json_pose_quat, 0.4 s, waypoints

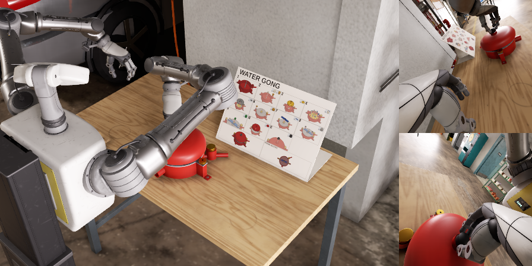R 508 -15 152, 0 0 -100, -76 -65 0, 23, tips 15 30 134, 26 70 135, 7 70 135, -11 43 70. L 608 402 177, 0 0 -100, -49 87 0, 49, tips 13 -18 134, 25 -84 135, 7 -83 135, -11 -43 71. Base. Camera -487 -1056 1273, 57 54 -62, 66 -75 -3
{"right": {"position": [0.508, -0.015, 0.152], "rotation": [0.001, -0.908, 0.419, 0.002], "gripper": 0.023, "thumb": [0.015, 0.030, 0.134], "index": [0.026, 0.070, 0.135], "middle": [0.007, 0.070, 0.135], "ring": [-0.011, 0.043, 0.070]}, "left": {"position": [0.608, 0.402, 0.177], "rotation": [0.000, -0.252, 0.968, 0.000], "gripper": 0.049, "thumb": [0.013, -0.018, 0.134], "index": [0.025, -0.084, 0.135], "middle": [0.007, -0.083, 0.135], "ring": [-0.011, -0.043, 0.071]}, "base": [0.000, 0.000, 0.000]}

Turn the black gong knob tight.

{"right": {"position": [0.510, -0.015, 0.152], "rotation": [0.000, -0.818, 0.575, 0.001], "gripper": 0.007, "thumb": [0.017, 0.053, 0.127], "index": [0.024, 0.059, 0.132], "middle": [0.006, 0.059, 0.131], "ring": [-0.011, 0.043, 0.066]}, "left": {"rotation": [0.001, -0.254, 0.967, 0.000], "thumb": [0.014, -0.018, 0.134], "index": [0.026, -0.084, 0.135], "middle": [0.007, -0.084, 0.135]}}
